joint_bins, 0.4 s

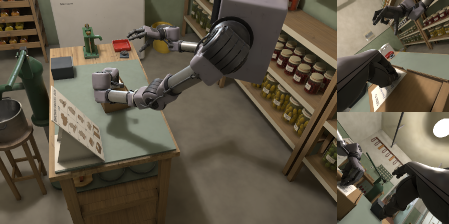R joints 5 29 71 -49 55 63, 552 -307 1025, 68 49 -55, 28 51 81, 96, tips 15 -12 123, 26 106 124, 5 106 125, -11 40 66, -27 37 59. L joints 33 -12 37 -125 59 85, 570 -106 894, 10 -38 -92, -24 89 -39, 0, tips 14 -48 121, 21 -53 126, 5 -50 124, -11 -51 122, -29 -52 110. Torso joints 549. Base. Camera -22 905 1726, 22 -72 -66, -94 -34 6

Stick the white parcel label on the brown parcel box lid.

129 128 128 128 128 128 255 128 128 128 128 128 128 128 128 128 128 128 128 128 128 128 139 124 101 143 123 106 0 127 130 129 128 127 128 128 128 128 128 128 128 128 128 128 128 128 128 128
